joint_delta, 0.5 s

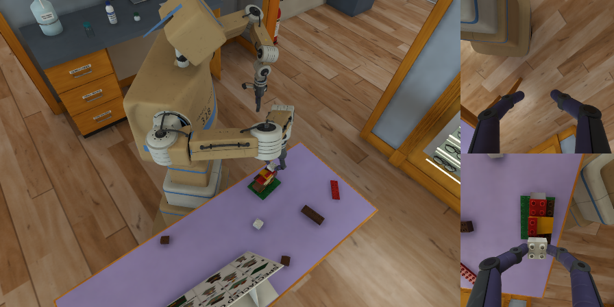R joints 97 -5 -112 80 -68 9 32, 377 -47 842, -1 0 -100, -81 59 1, 25, tips 0 -21 145, 0 20 146. L joints 85 59 -107 125 -73 -15 71, 280 344 806, 0 0 -100, -13 99 0, 43, tips 0 31 146, 0 -29 147. Torso joints 488. Base. Camera 279 -765 1861, -7 59 -80, 99 14 2

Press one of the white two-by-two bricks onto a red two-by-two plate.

R491499494497508487498485t500529486i500458475 L500500500500500500499501t500500500i500500500 B500500500
